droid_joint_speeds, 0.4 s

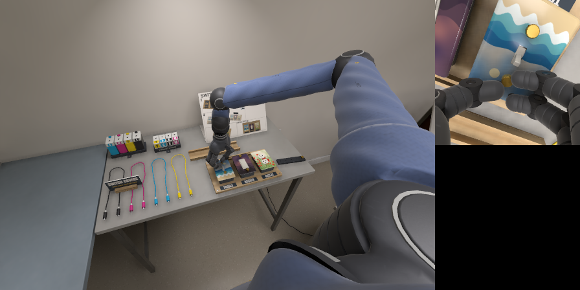R joints 91 59 -110 112 -72 -7 45, 652 -393 922, 0 0 -100, -12 99 0, 4, tips 0 -15 159, 15 13 160, -15 9 159. Torso joints 816. Base. Head -32 43. Camera 127 -52 1637, 62 -38 -69, -53 -85 0

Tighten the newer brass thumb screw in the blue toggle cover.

[-0.13, 0.05, 0.18, 0.00, -0.09, -0.04, 1.76, 1.00, 0.000, 0.004, -0.003, 0.000, -0.006, -0.004, 0.000, -0.003, -0.004, 0.000, 0.000, 0.000, 0.000, 0.00, 0.00]
